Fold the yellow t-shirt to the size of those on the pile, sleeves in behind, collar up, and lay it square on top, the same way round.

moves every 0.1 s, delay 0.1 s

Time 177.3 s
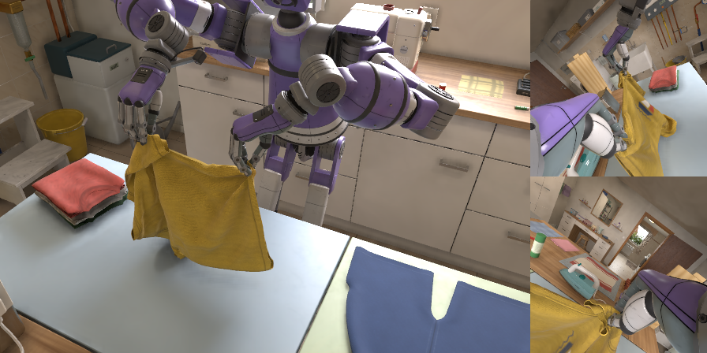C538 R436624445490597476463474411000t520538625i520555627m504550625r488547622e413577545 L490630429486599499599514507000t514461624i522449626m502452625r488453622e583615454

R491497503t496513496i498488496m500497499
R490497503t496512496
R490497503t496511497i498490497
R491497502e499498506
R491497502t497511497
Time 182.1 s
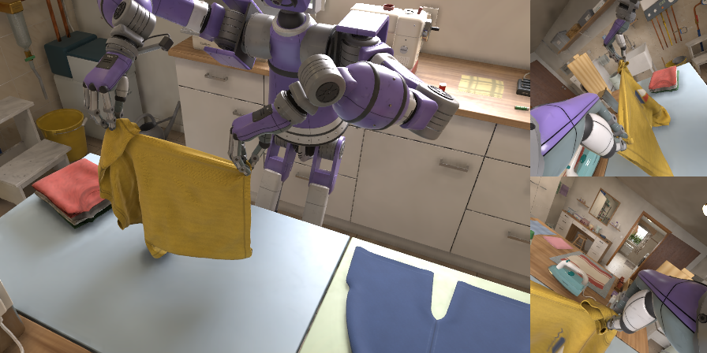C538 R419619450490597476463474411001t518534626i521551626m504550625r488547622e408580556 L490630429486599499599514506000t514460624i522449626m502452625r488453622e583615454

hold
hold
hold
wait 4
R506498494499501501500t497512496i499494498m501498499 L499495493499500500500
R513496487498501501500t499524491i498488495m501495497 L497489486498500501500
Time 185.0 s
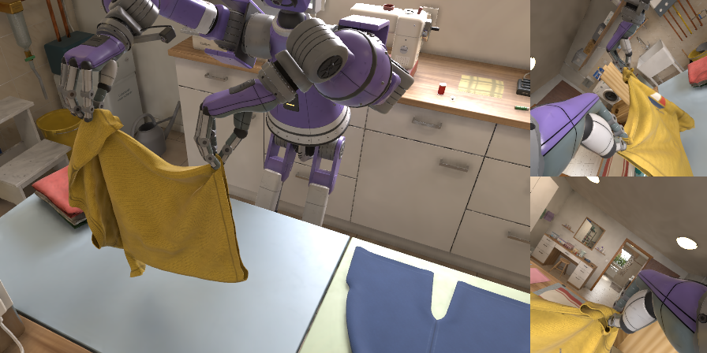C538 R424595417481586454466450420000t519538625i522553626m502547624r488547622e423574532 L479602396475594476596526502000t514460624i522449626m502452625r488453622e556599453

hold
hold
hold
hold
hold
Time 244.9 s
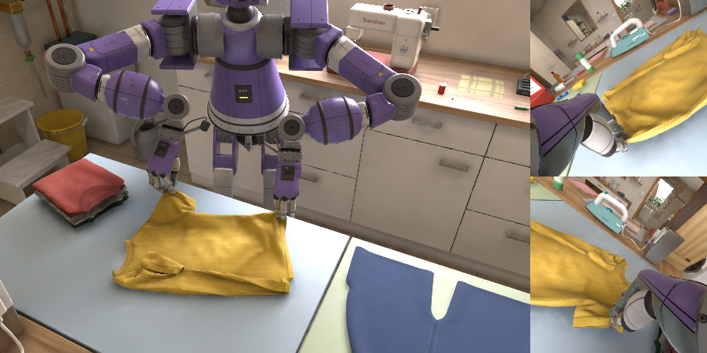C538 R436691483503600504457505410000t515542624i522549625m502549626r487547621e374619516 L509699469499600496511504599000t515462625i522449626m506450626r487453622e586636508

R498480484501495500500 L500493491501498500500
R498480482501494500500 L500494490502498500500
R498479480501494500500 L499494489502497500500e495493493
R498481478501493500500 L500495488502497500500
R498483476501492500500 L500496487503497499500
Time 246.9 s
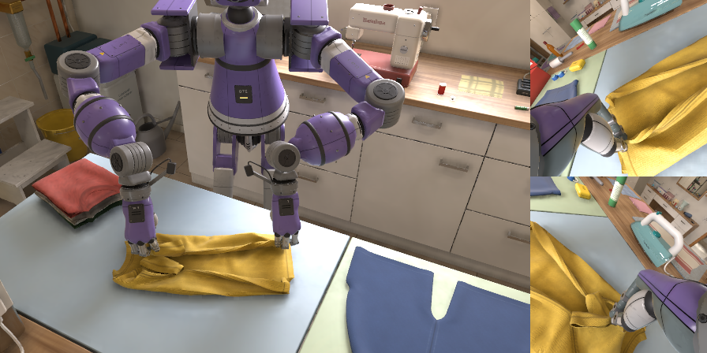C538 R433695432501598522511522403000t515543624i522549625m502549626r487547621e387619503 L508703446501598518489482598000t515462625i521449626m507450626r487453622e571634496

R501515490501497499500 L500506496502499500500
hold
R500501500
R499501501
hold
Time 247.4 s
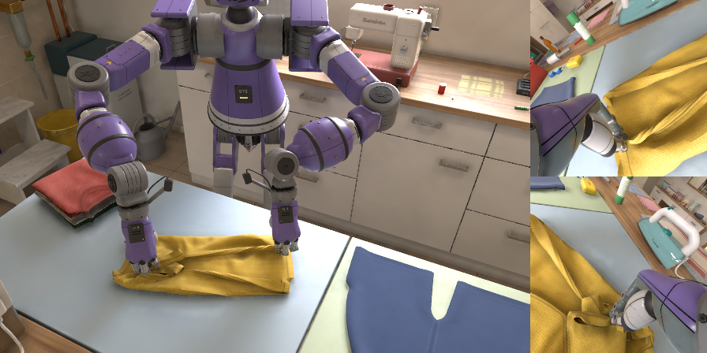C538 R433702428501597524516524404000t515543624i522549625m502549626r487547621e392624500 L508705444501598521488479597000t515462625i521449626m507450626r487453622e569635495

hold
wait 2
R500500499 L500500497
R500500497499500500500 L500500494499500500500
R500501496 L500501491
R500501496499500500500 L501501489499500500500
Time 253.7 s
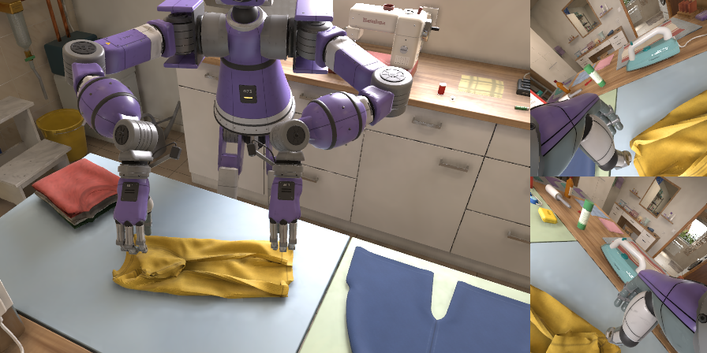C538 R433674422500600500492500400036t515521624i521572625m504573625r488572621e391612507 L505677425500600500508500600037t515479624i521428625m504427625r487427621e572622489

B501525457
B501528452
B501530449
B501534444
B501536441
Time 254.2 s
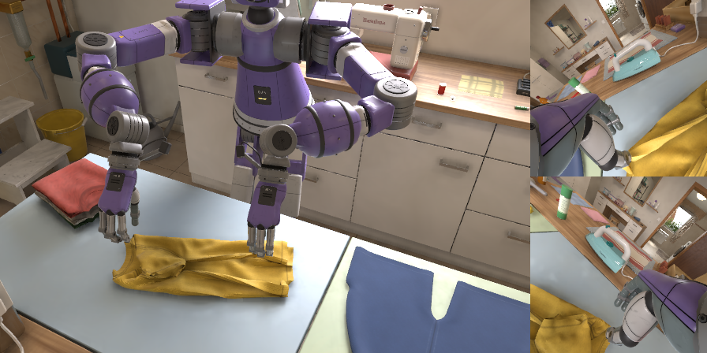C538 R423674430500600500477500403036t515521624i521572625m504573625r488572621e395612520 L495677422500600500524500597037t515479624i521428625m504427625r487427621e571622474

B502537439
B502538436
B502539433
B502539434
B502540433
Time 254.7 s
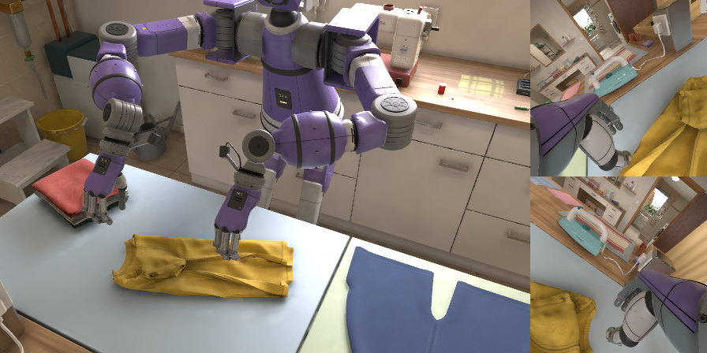C538 R411674444500600500455500411036t515521624i521572625m504573625r488572621e404612539 L479677420500600500545500589037t515479624i521428625m504427625r487427621e565622454

B502541432
B502540434
B503539434
B502537437
B502536439
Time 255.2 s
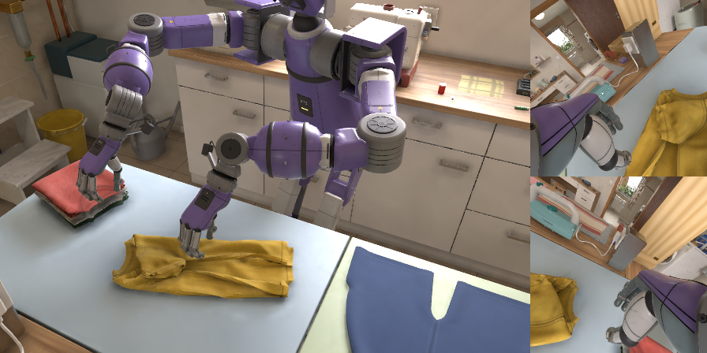C538 R402674462500600500435499424036t515521624i521572625m504573625r488572621e419612556 L462677422500600500566500575037t515479624i521428625m504427625r487427621e554622434

B502535441
B501533445
B501531448
B501527454
B501525458
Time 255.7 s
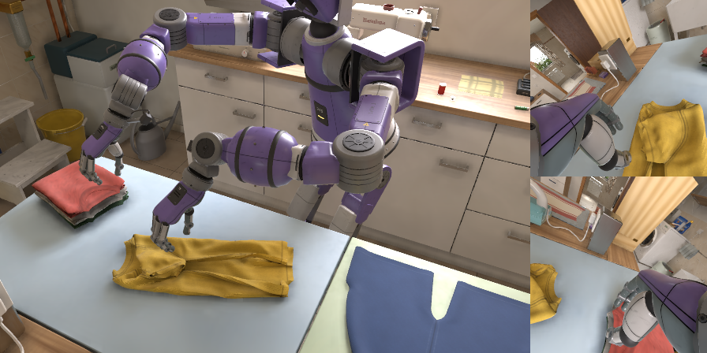C538 R398674479500600500420500440036t515521624i521572625m504573625r488572621e434612567 L449677427500600500580500560037t515479624i521428625m504427625r487427621e541622419

B500522463
B500519468
B500516474
B500512480
B500509486
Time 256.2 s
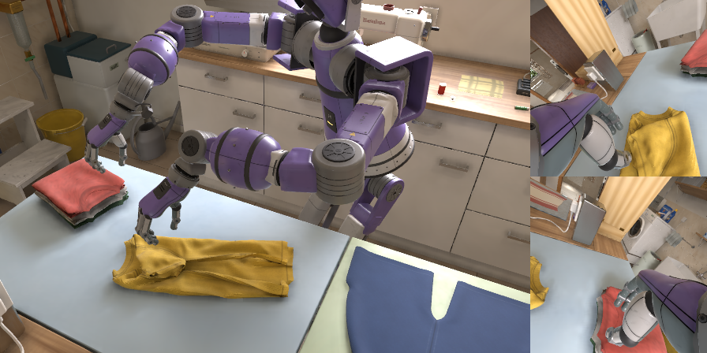C538 R398674490500600500413500451036t515521624i521572625m504573625r488572621e444612572 L441677432500600500587500549037t515479624i521428625m504427625r487427621e531622412

B500505492
hold
hold
hold
R513500494500501500500t500501500r500498500 L507500498500502500500i500499500r500502500
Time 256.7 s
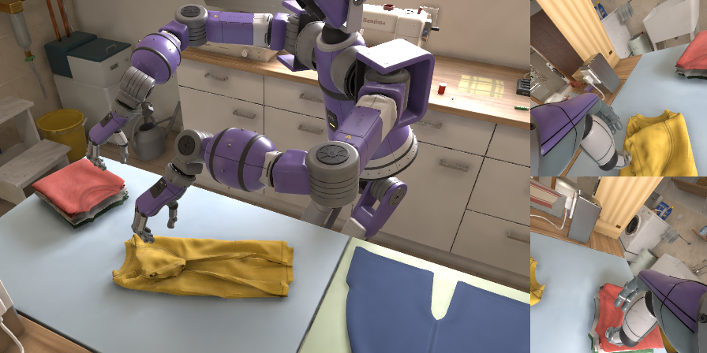C538 R398674492500600500412500453036t515521624i521572625m504573625r488572621e447612573 L439677433500600500588500547037t515479624i521428625m504427625r487427621e529622410

R527500487499502500500t500507499i500497500m500498500 L514500495500504501500t500493499i500503500m500502500
R536500482499502501500t500502500i500498500r500499500 L519500493501505501500t500498500i500501500
R539500481499502500500t500505500i500497500 L521500493501506501500t500495500i500502500
R541501480499503500500t501511497i500493498m501496499 L522501493501507501500t501488498i500507499m500504499
R542502480499503500500t500498500i500501500m500499500 L523502492501507501500t500499500i500501500m500501500
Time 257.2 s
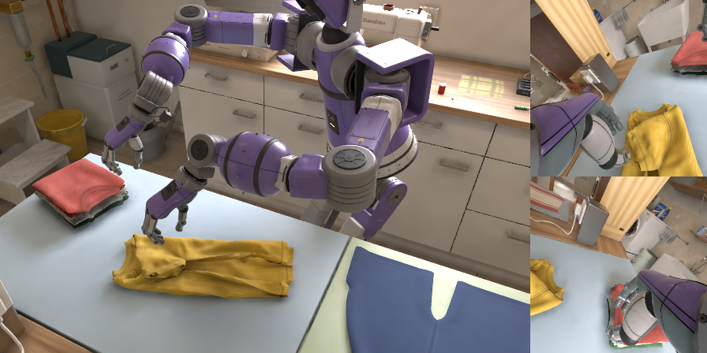C538 R411674486499600498410498456031t515525624i521570625m504571625r488571621e447611571 L446677430499600501591501540031t515475624i521429625m504429625r487429621e537622406

R545502478499503500500i500502501 L525502492501507501500t500505501
R547502478499503500500i500504501 L526501492501507501500
R549502477499503500500t500497501 L527501492501507501500
R549503477499503500500 L527502492501508501500
R549503478499503500500 L527503492501508501500
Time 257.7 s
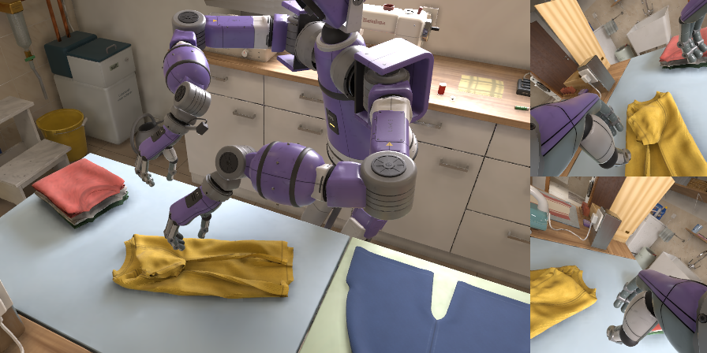C538 R435675474498600496408497461032t515524624i521570625m504570625r488571621e447612559 L459677426497600502596503528031t515476625i521430625m504430625r487429621e554622402

R549504479499503500500 L526503492501507501500
R548504479499503500500 L527503492501507501500
R546505480499503501500 L526503492501506500500
R546506480499502501500 L527504493501506500500
R545506482499502500500 L526505493501506501500
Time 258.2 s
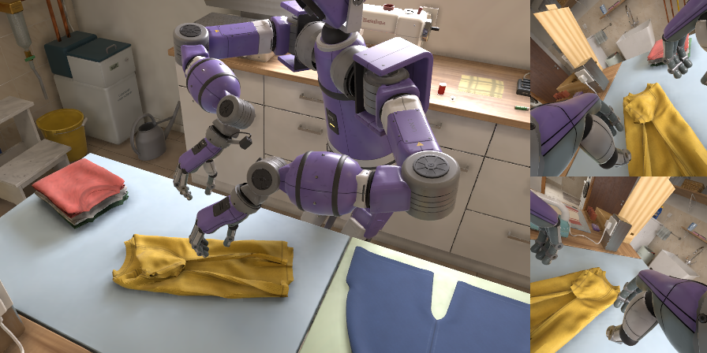C538 R460677463497600494406495466032t515523624i521570625m504570625r488571621e451615540 L473679422495600504599504515032t515477625i521430625m504430625r487429621e571621401

R542506483499502500500 L525505494501506501500
R540507485499502500500 L524505494501505501500
R539508486e520518470 L524505494501504500500
R536507487500501500500e519528476 L522505495500503500500
R534508489499502500500e520531479 L521506496500503500500
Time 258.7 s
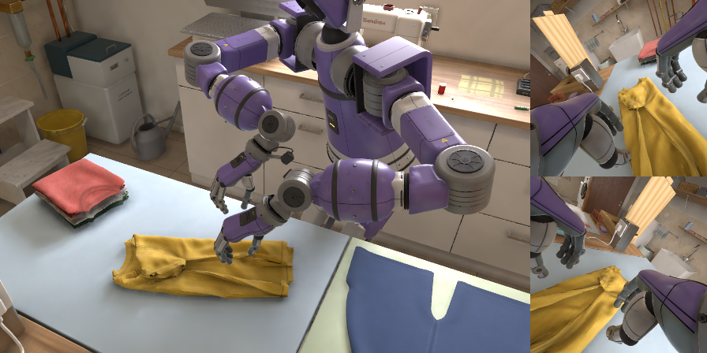C538 R482681454496600492405494470032t515523624i521570625m504570625r488571621e460620522 L486681419494600506600506506032t515477625i521430625m504430625r487429621e585620403

R531508491e520523481 L521507496501503500500
R528508492e519519484 L520507496
R525508493e518520487 L518507497500501500500
R522509495e516517489 L516508498
R521511497e515513490 L516509498
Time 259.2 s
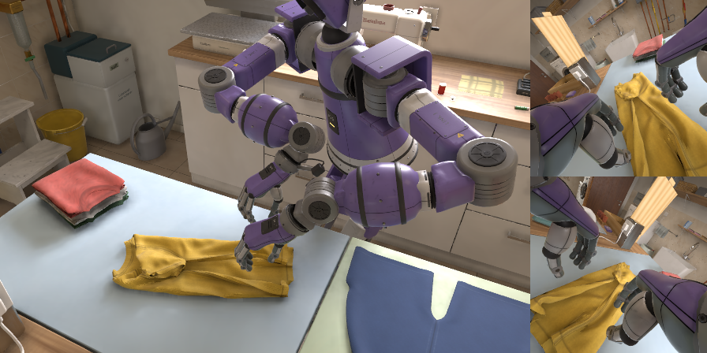C538 R498685449496600492404494472032t515523624i521570625m504570625r488571621e470633512 L497685417494600507600506502032t515477625i521430625m504430625r487429621e595618406

R518513497e515516493 L515512498
R517515498e515521496 L513514499
R515517499e514520497 L511517499
R512518499e512519499 L510518500
R510517499e512521501 L509518500
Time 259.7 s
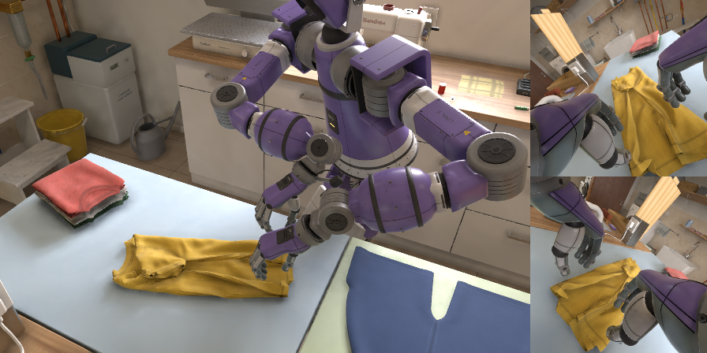C538 R508692447496600492404494472032t515523624i521570625m504570625r488571621e478642509 L504692416494600507600506502032t515477625i521430625m504430625r487429621e600617408

R510516501e512522503 L509517500
R508515501e510520504 L508515500
R506513501e508515503 L506512500
R503508501 L504508500
hold
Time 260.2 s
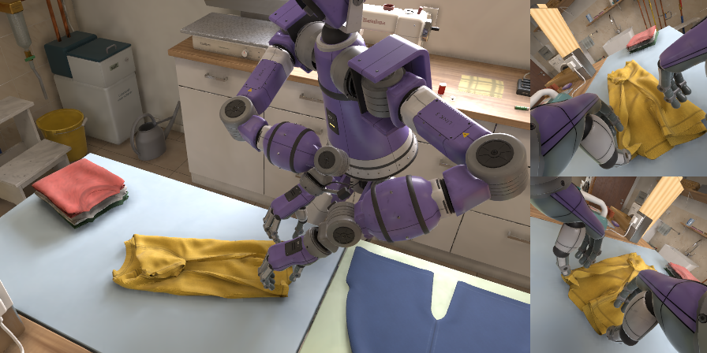C538 R512700447496600492404494472032t515523624i521570625m504570625r488571621e483652510 L509700416494600507600506502032t515477625i521430625m504430625r487429621e601617408

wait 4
L499500500
hold
L499500499
hold
hold
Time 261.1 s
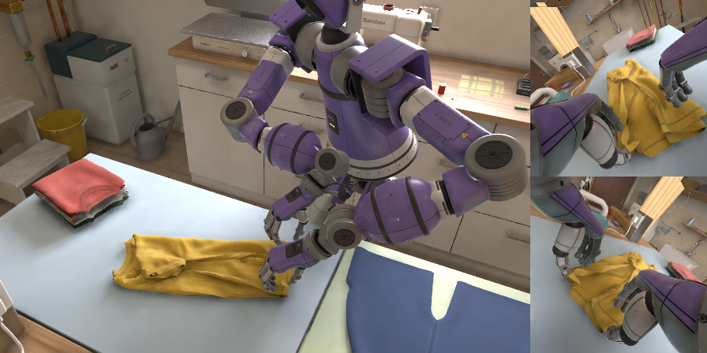C538 R513701448496600492404494472032t515523624i521570625m504570625r488571621e483653510 L509701416494600507600506502032t515477625i521430625m504430625r487429621e600618408

R500504500 L500503500
R500507499e504509503 L500507500
R500510499e506512505 L500510500
R500511499e506512505 L500511500
R500512499e505511505 L500512499
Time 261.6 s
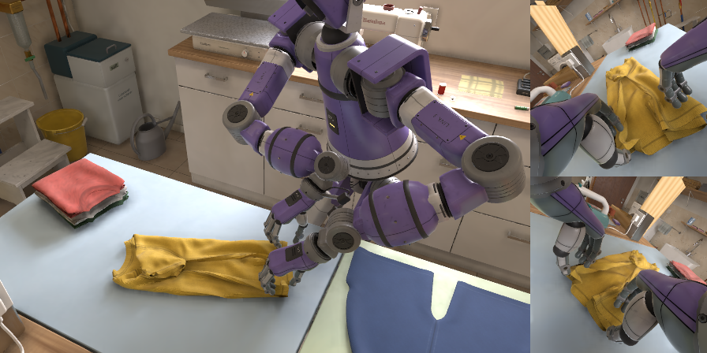C538 R513704447496600492404494472032t515523624i521570625m504570625r488571621e485656511 L509703416494600507600506501032t515477625i521430625m504430625r487429621e599618407

R500513499e505511505 L500513499
R500511499e505510505 L499511499
R500509499e505508504 L500509500
Re502505503 L500505500
hold
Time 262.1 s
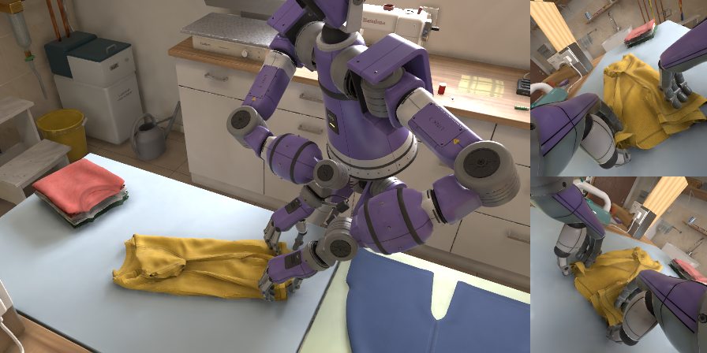C538 R512709447496600491404494472032t515523624i521570625m504569624r488571621e487661513 L508709415494600507600506501032t515477625i521430625m504431625r487429621e596620406

Rm501501501 Li500499501m500499501
hold
Rt500503500i500498500m500499501r500498500 Lt500496500i500501501m500501501r500502500
Rt500505500i500496500m500496501r500495500 Lt500494500i500505500m500504501r500504500
Li500506500
R500503500t500505500i500496500m500496500r500495500 Lt500495499i500507499m500505500r500504500
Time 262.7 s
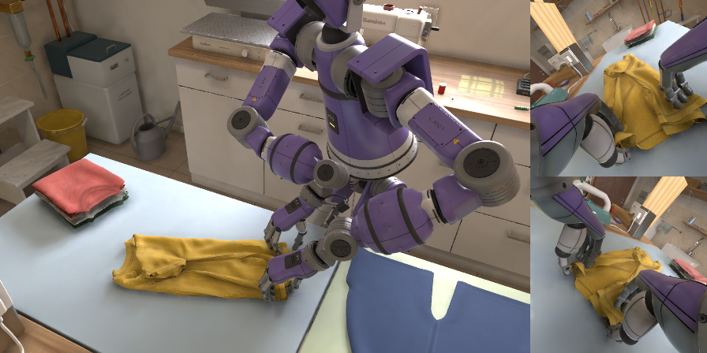C538 R512709447496600491404493472028t515526624i521569625m504569625r488569621e488661514 L508709415493600507600507502027t515474625i521432626m504432625r487431621e596620406

Rt500504500i500496500m500496500r500495500 Lt500495500i500507500m500505500r500504500
Rt500504500i500496500m500496500r500495500 Li500506500m500505500r500504500
Rt500504500i500496500r500495500 Li500506500m500504500r500504500
Rt500504500i500496500m500497501r500495500 Lt499495500i500507500m500504501r500504500
Rt500504500i500495500m500497501r500495500 Lt499495500i500507500m500504501r500504500
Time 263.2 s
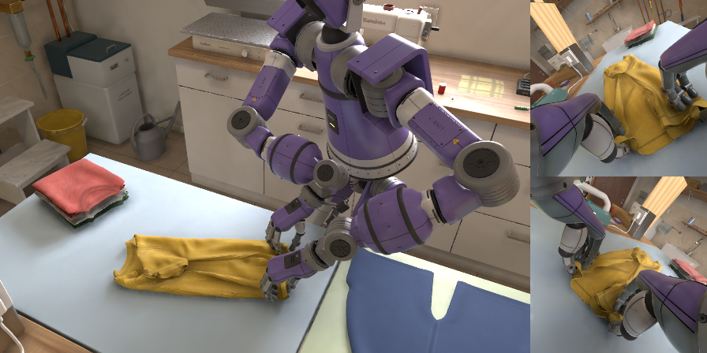C538 R512709447495600491404493472016t515532624i521563625m504562624r488561622e488661514 L508708415493600507600507501013t516468625i521440626m504439625r487437621e596620406

Rt500505500i500495500m500497501r500495500 Lt500494499i500508499m500504500r500504500
Rt500505500i500495500m500497501r500495500 Lt500494500i500509499m500505500r500504500
Rt500505500i500495500m500497501r500495500 Lt500494500i500508498m500505500r500504500
R500503501501500499500t500505500i500494500m500496501r500495500 Lt500495500m500504500r500504500
Rt499505500i500494500m500496501r500495500 Lt500493499i499503499m500500501r500505500
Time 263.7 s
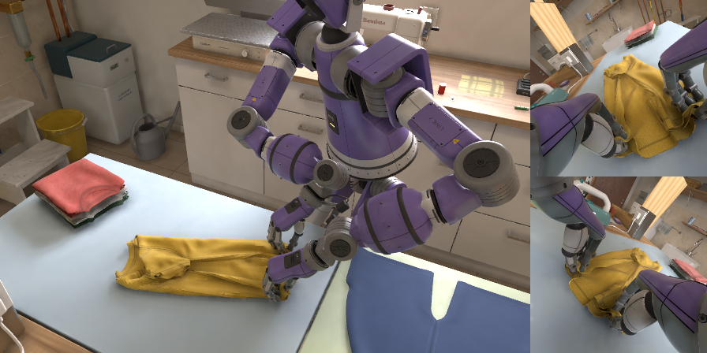C538 R512709447495600491404493472004t515538625i521557626m504557625r488554622e488661514 L508708415493600507600507501001t515463625i522448626m504446625r487443621e596620406

Rt499507499i500493499m500496500r500495500 Lt502481493i498510496m500503498r500509500
Rt500508499i500492498m499500500 Lt504467485i497518492m501507496
Rt500511496i499493497m500498499 L501503499t506458477i497525487m501511494
Rt502525489i498485494m500493497 Lm501510495
R500504500500500499500t504537480i497477489m501489495 L501502500500500499500i496524488
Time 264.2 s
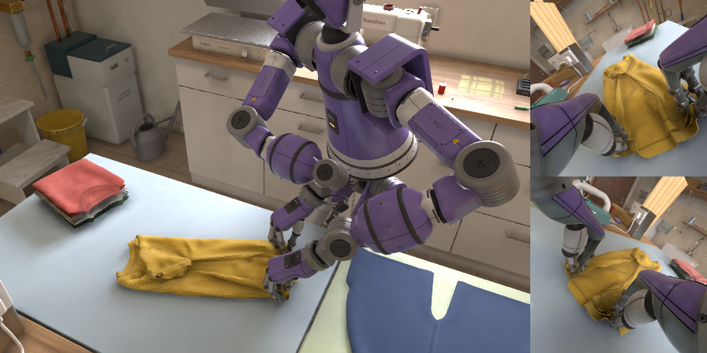C538 R512708447496600492404494472000t515539626i522553626m504555625r488548622e487661514 L508709415494600507600506502000t514461625i522450626m504447624r487453621e596620406

Rt505540478i497475488m501488495 Lt506460478
Rt505540478 L500503499
hold
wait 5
R498500500501500499500 L499498499500500499500
R496495500 L497494499501500498500
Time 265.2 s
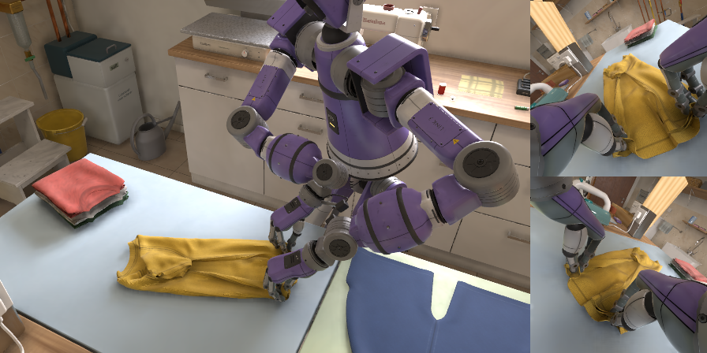C538 R512708447496600491404494472000t515541625i522553626m504553625r488547622e487661514 L508709415494600506600506501000t514461625i521450626m505448624r487453621e596620406

R493491500501500499500 L494490500
R492487501 L491487501500500499500
R491486501500500499500 L490486501
R490485501 L490485501
R489485500 L489484500
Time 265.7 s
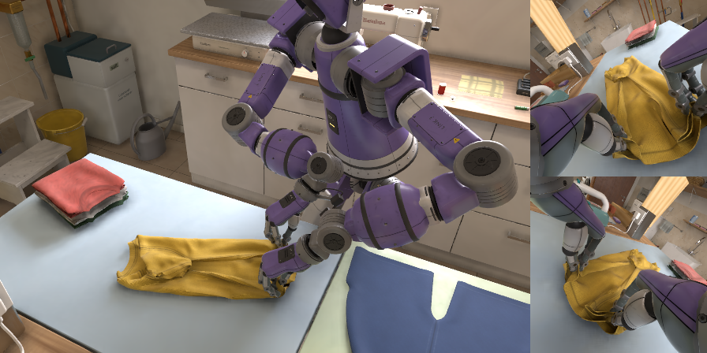C538 R509703447498600492404496472000t515543625i522553626m504552625r488547622e484659514 L505703415496600507600503502000t514461625i521450626m505448624r487453621e595620406

R488484501 L488484501
R488486501e487485500 L488486501
R488487500e487484499 L488488501
R490489500e489487500 L489489500
R492491501e491489501 L491491500
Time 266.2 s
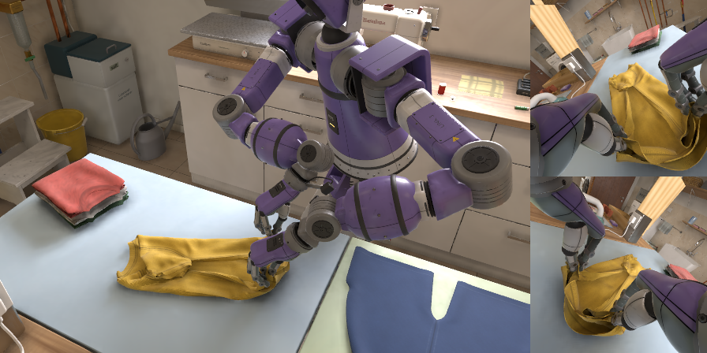C538 R503696447498600492404496472000t515543625i522553626m504552625r488547622e478653515 L499695416496600507600503502000t514461625i521450626m505448624r487453621e593620405

R495495500 L495495500
hold
hold
hold
hold
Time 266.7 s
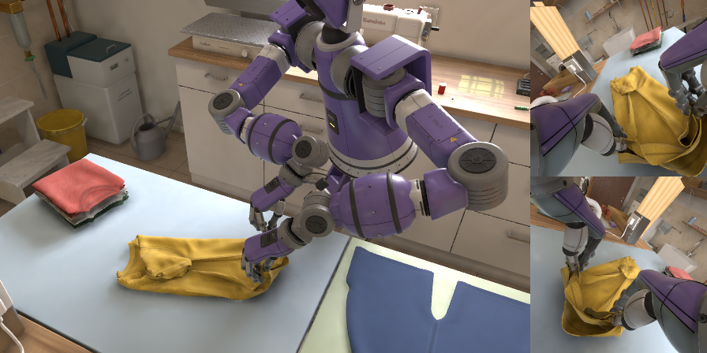C538 R500693447498600492404496472000t515543625i522553626m504552625r488547622e475650515 L496693416496600507600503502000t514461625i521450626m505448624r487453621e591620405

R500500501 L500500500
hold
R501501500 L502501500
R504504499 L504503500
R508507499 L507506500
R510508500 L509508500
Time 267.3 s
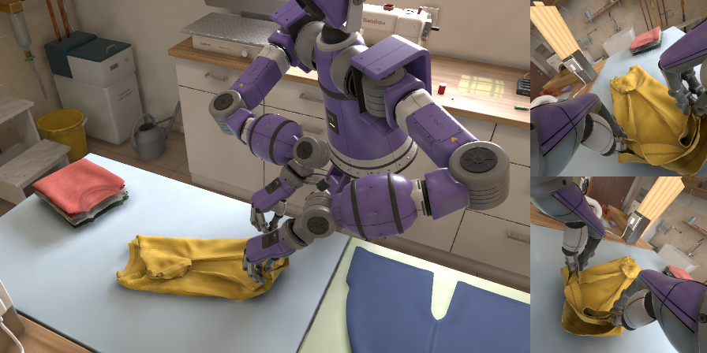C538 R501694447498600492404496472000t515543625i522553626m504552625r488547622e476650515 L497694416497600507600503502000t514461625i521450626m505448624r487453621e592620405

R510509500 L511509499
R510510500 L511511499
R511511499 L511511500
R512511499 L511512500
R511511499 L512512499
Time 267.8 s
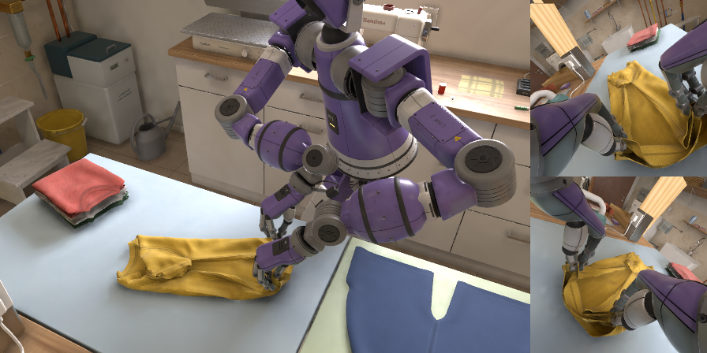C538 R507699447498600492404496472000t515543625i522553626m504552625r488547622e480652513 L503699416496600507600504502000t514461625i521450626m505448624r487453621e595619406

R511512500 L511512499
R510512500 L510511499
R509510500e510511501 L509510500
R508509499e510513502 L509510500
R507508499e509512502 L507509500
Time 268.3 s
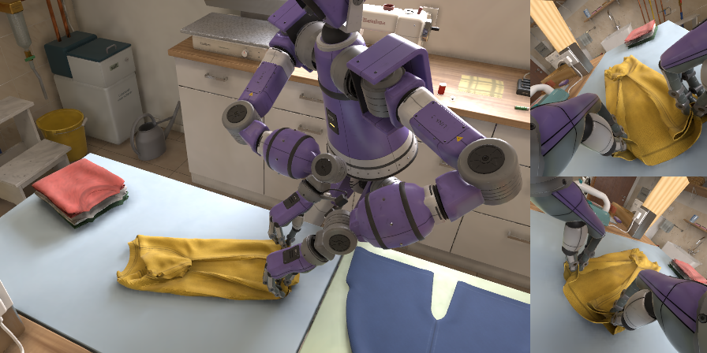C538 R512705447498600492404496472000t515543625i522553626m504552625r488547622e484656512 L508705415496600507600504502000t514461625i521450626m505448624r487453621e597619407

R506507500e507508502 L505506500
Re503504501 L502502499
hold
hold
hold
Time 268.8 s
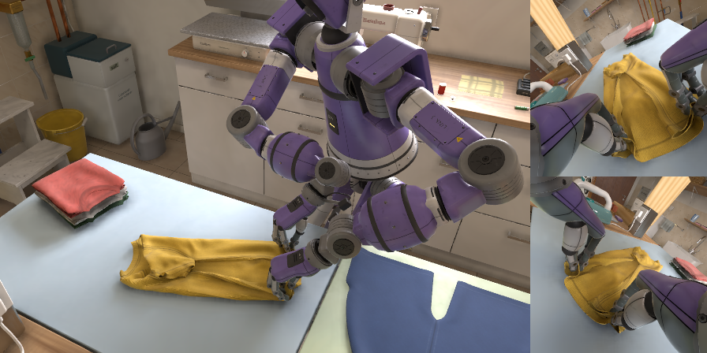C538 R514707447498600492404496472000t515543625i522553626m504552625r488547622e487660512 L510707415496600507600503502000t514461625i521450626m505448624r487453621e598619407

hold
Rt505533482i497479490m501493496r499502500 Lt506465482i497520490m500507497r500497501
Rt502512493i498495496m500505499r499508500 Lt503486493i499501499m499495500r500491501
Rt500486499i499514499m500516500r499526502 Lt501512499i499484500m499487500r499481501
Rt501476501i500520500m500521501r499525500 Lt501522500i499478500m500481501r500473501
Rt501473501i500521499m500518501r501518499 Lt502526501i499478499m500483501r501481500
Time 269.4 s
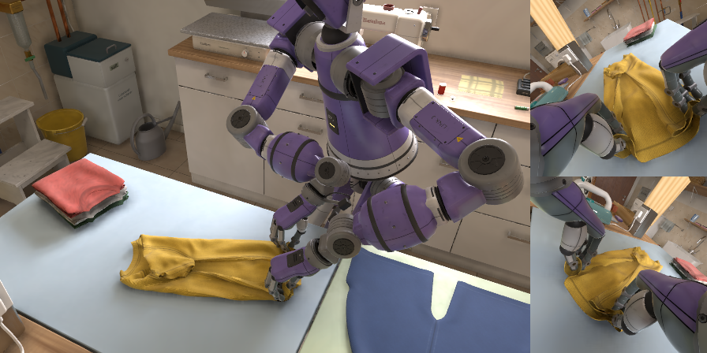C538 R514707447498600492404496472007t514539623i521560625m504562624r486564623e487660512 L510707415496600507600503502007t515462623i521442626m504439624r487440622e598619407

Rt500484501i500511500 Lt500514500i500488499r501491499
Rt500496500i500503500m500503500 Lt500504500r501498499
Ri500499500 Lt500499500i501500500m500499500
Rm500499500 Li500501500
Lt500499500
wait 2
R500499500
L500499500
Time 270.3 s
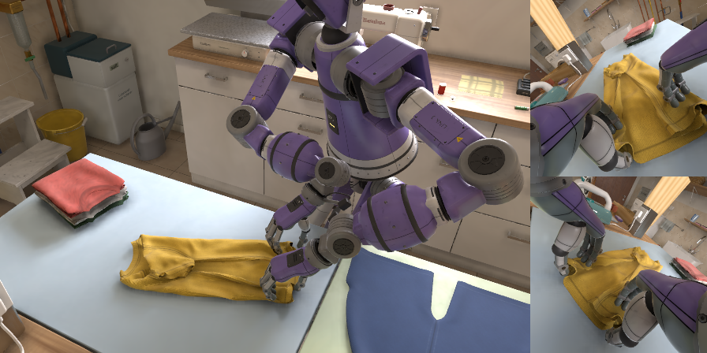C538 R514707447498600492404496472040t515519625i521574625m504574625r488575622e487660512 L510707415496600507600503502040t515481624i521426625m504425625r488425622e598619407

R500498500 L500498500
R500498500 L500498500
R500497500 L500497500
R501495500 L501494500
R501493500 L501493500
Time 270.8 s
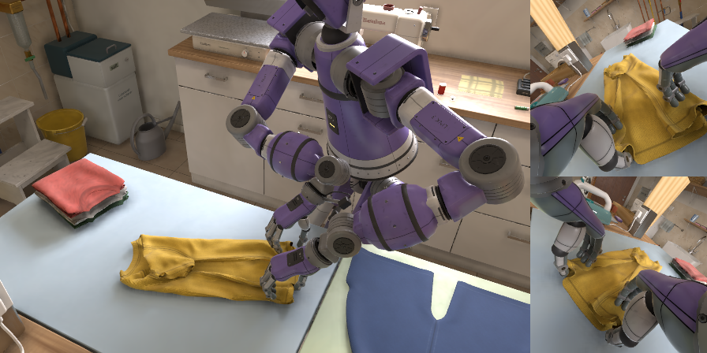C538 R514706447498600492404496472040t515519625i521574625m504574625r488575622e487659512 L510706415496600507600503502040t515481624i521426625m504425625r488425622e598619407

R501493500 L501493500
R501495500 L501495500
hold
hold
hold
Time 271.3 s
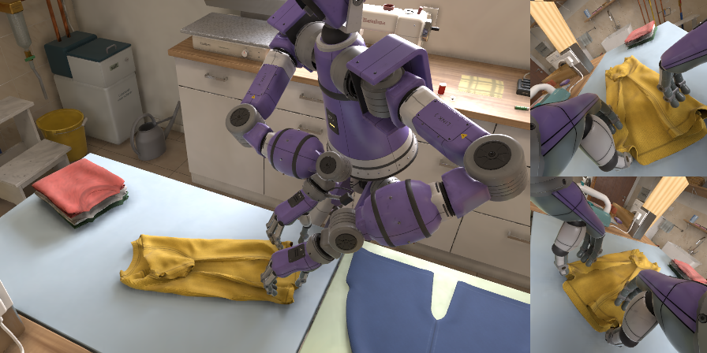C538 R515703447498600492404496472040t515519625i521574625m504574625r488575622e487658511 L511703415496600507600503502040t515481624i521426625m504425625r488425622e600618408

R496500499t500501500i500499500m500499500r500496500 L498501499500500501500t500496500i500504500m500504500r500504500
R493501499500500501500t500510499i500496500m500498500 L495501497500500502500t500491499m500502500
R490502499499500502500t500503500i500499500r500498500 L494502496500500503500t500498500i500501500r500502500
R490503499499500502500t500506499i500497500m500498500r500499500 L494503496500500504500t500495499i500503500m500502500r500501500
R492503499t501515496i500491498m500494499 L495504496500500503500t501485496i500509498m500506498r500505500
R494504499500500501500t500502500i500499500m500499500r500498500 L496504497500500502500t500499500i500501500m500501500r500503500
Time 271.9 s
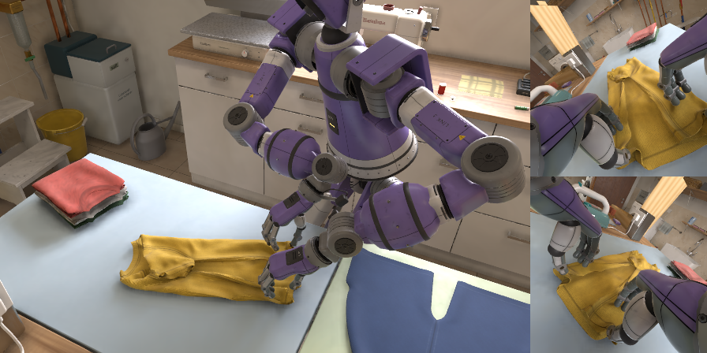C538 R511704446496600491404494472033t515524624i521572625m504572625r488572622e485658512 L508704414492599507600507502032t515476624i521429625m504428625r488429622e599618407

R497505499t500495501i500501501m500500501r500499500 L498505499t500505502r500499500
R499507500i500504501 L500506499t499510502m500498501
R500507500 L500507500
R500507500 L500507500t500502500
R500507500 L500507500
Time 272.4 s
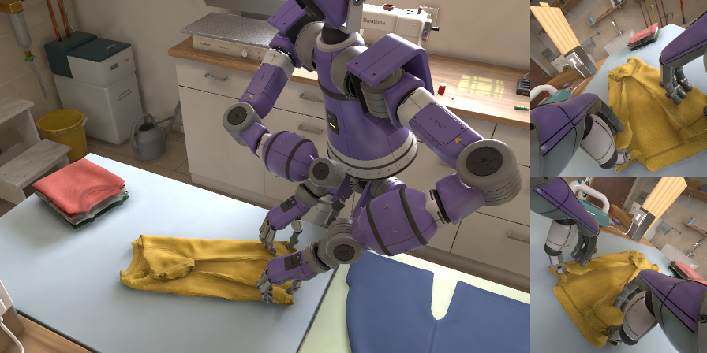C538 R509707446495600492404493472032t515524624i521570625m504571626r488570622e485658513 L507707413491599507600509502031t515476624i521430625m504430625r488429622e597620407

R500506500 L500506500
Rt500499500m500500499
hold
R499504500
Rt500498501m500499500
Rt500500501i500498500m500498500r500497500 Lt501498500i500501500m500502500r500503500
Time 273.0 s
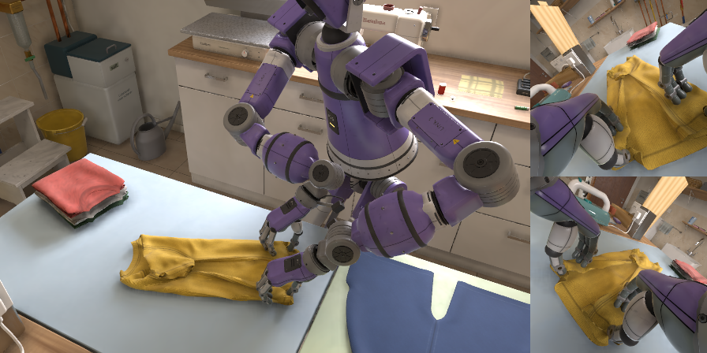C538 R510708446496600491404494471031t515525624i521570625m504571625r488570622e485659513 L507708413491599507600509501032t514476624i521430625m504430625r488429622e596620406

R499504500501500499500t500503500i500496500m500496500r500495500 L500503499500500499500t501496500i500504500m500505500r500506500
R499504500501500498500t500503500i500496500m500496500
Rt500504500i500496500m500496500r500495500 L499503499500500499500i500504500m500505500r500506500
R498503500501500499500i500496500m500496500r500495500 L499502499500500499500t500497500i500504500m500505500r500506500
Rt500503500i500496500m500496500r500495500 L500502499500500499500i500504500m500505500r500506500
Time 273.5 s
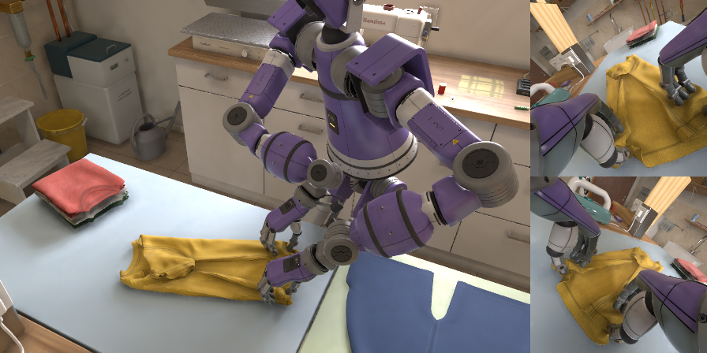C538 R510708446498600492404496471024t515528624i521566625m504566625r488564622e485659513 L507708413492599507600508501024t515473624i521434625m504435625r488436622e596620406

Rt500504500i500495500m500496500r500495500 Lt500497500i500504500m500505500r500506500
Ri500495500m500496501r500495500 Lt500497500i500505500m500505500r500506500
Rt500504500i500495500m500496501r500495500 L501503499500500499500t500496500i500505500m500505500r500506500
Rt500504500i500495500m500496500r500495500 Lt500496500i500505500m500505500r500506500
Rt499504500i500495500m500495500r500495500 Lt500496500i500506500m500506500r500506500
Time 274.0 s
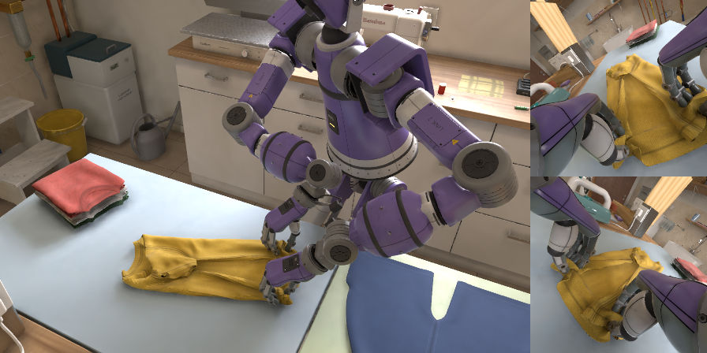C538 R509708446499600492404496471014t516531624i521559626m504561625r488556622e484658513 L507708413493600507600507501014t515470624i521439626m504442626r488446622e595620406

Rt499505500i500494500m500495500r500495500 Lt500495500i500506500m500506500r500506499
Rt499505500i500494500r500495500 L501503500t500495500i500506499m500506499r500505499
Rt500506499i500493499m500495500r500494500 Lt500495500i500507499m500506499
Rt500507499i500493498m500495500 Lt500494499i500507499m500506499
Rt500503499i500493498m500495500 L501503499t500496499m500506499
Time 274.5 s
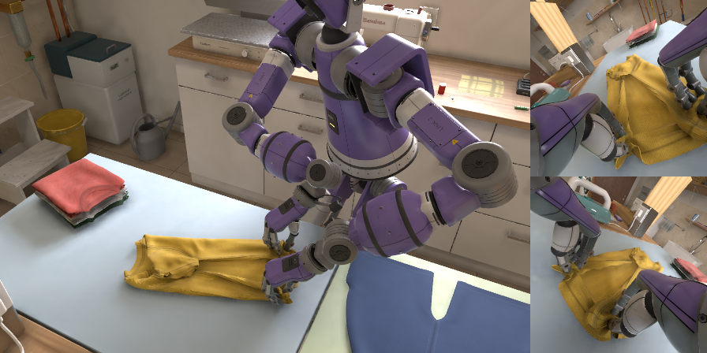C538 R509708446499600492404496471005t515534625i521553626m504555625r487549622e484658513 L507708413493600507600507501005t515467625i521445626m504448626r488453621e595620406

Ri499498499m500495500 Lt501488497i500506498m501504498
Rt500511497i499495498m500498499 Lt502474491i499514494m501507496
Rt502526491i498487495m500495497 Lt504461482i498521490m501511494
Rt504538482i498480490m501491494 Lt505459479i497522489m501512493
Rt505540479i498477488m501489494 Lm502513493
Ri498477488 Lt505460479i497523488
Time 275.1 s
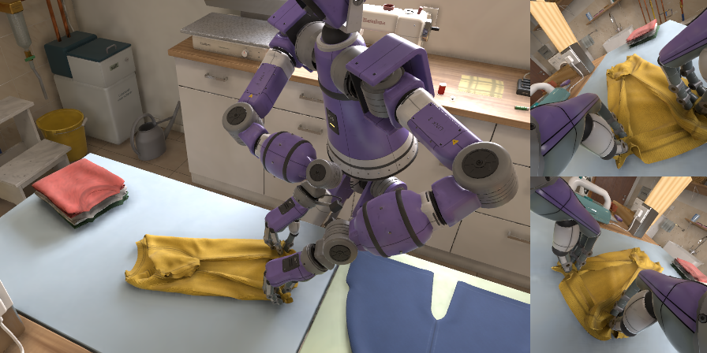C538 R509708446498600492404496471002t516536625i521551626m504553625r487547622e484658513 L507708413493600507600507502000t515464625i521448626m502450626r488453621e595620406

hold
hold
Lm500514492
R499502501 L500502500500500499500i496523489
R498498501 L498498500500500498500
